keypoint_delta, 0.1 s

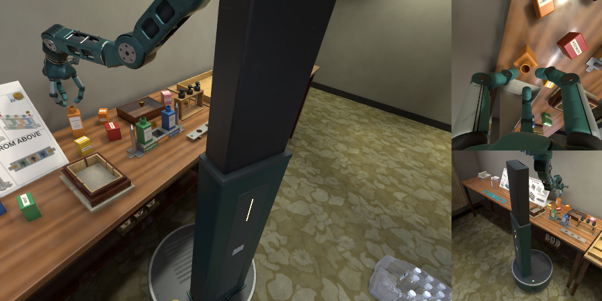R -537 469 829, 0 100 0, 77 0 -64, 36, tips 0 -26 152, 22 13 152, -22 13 152. Base. Camera 634, 7 61 79, 99 -12 0

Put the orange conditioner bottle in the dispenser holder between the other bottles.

R496510504497500502505500499t500500500i500500500m499500500 B500500500
